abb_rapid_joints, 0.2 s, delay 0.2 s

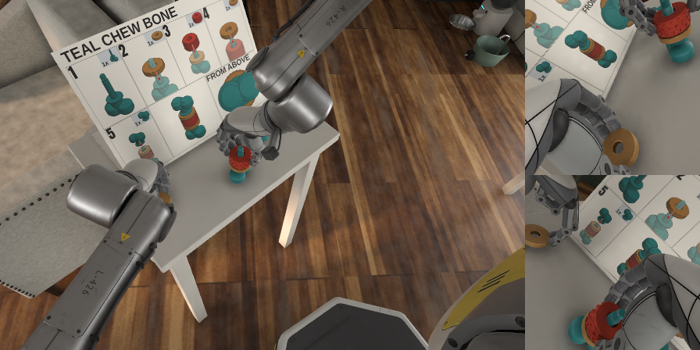R joints 98 19 -113 93 -133 44 -80, 565 83 75, 0 0 -100, 91 42 0, 43, tips 14 21 134, 25 81 135, 6 81 135, -11 75 131. L joints 24 60 -49 113 43 -46 22, 578 276 33, 0 1 -100, -82 57 0, 42, tips 14 -21 134, 26 -79 136, 7 -78 135, -11 -46 60. Torso joints 724. Base. Camera 179 313 691, 43 -33 -84, -53 -84 6
T_ROB_R: MoveAbsJ [98.2,18.7,-113.2,93.3,-133.3,43.6,-80.0], vmax, fine, tool0;
T_ROB_R: g_MoveTo 43.1;
T_ROB_R: Set_thumb [13.8,21.5,134.0];
T_ROB_R: Set_index [25.2,80.7,135.4];
T_ROB_R: Set_middle [6.4,80.9,135.3];
T_ROB_R: Set_ring [-11.2,74.6,131.3];
T_ROB_L: MoveAbsJ [24.1,59.5,-49.1,113.2,42.6,-46.4,22.1], vmax, fine, tool0;
T_ROB_L: g_MoveTo 41.7;
T_ROB_L: Set_thumb [13.7,-21.0,133.9];
T_ROB_L: Set_index [25.5,-79.4,135.5];
T_ROB_L: Set_middle [6.6,-78.4,135.1];
T_ROB_L: Set_ring [-10.7,-46.2,60.2];
Set_torso [724.1];
Set_base [0.0,0.0,0.0];

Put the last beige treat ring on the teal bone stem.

T_ROB_R: MoveAbsJ [103.7,24.8,-112.7,98.1,-128.0,41.7,-83.2], vmax, fine, tool0;
T_ROB_R: g_MoveTo 62.1;
T_ROB_R: Set_thumb [11.7,10.6,133.9];
T_ROB_R: Set_index [25.2,90.9,135.4];
T_ROB_R: Set_middle [6.5,91.0,135.3];
T_ROB_R: Set_ring [-11.2,90.3,131.3];
T_ROB_L: MoveAbsJ [29.6,62.8,-46.5,122.6,46.7,-55.6,27.8], vmax, fine, tool0;
T_ROB_L: g_MoveTo 27.3;
T_ROB_L: Set_thumb [13.7,-37.1,130.9];
T_ROB_L: Set_index [24.6,-70.0,133.3];
T_ROB_L: Set_middle [6.1,-70.3,133.1];
T_ROB_L: Set_ring [-10.6,-45.8,60.3];
Set_base [0.0,0.2,0.0];
